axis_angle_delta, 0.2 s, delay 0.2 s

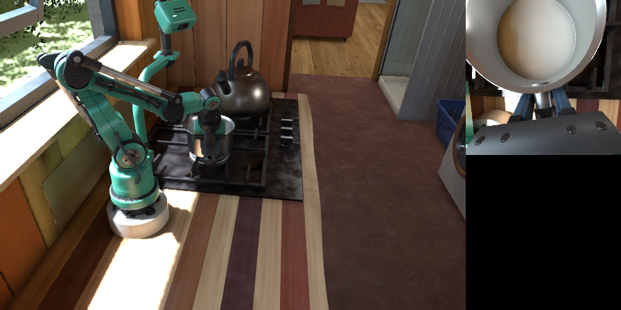R 151 166 1010, -6 28 -96, 98 18 -1, 25. Camera 305 -620 1529, -10 82 -56, 99 13 1

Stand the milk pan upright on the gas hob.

position: -1.4 3.2 -1.3; rotation: 0.17 0.02 -0.99 3.1; gripper: 0.0
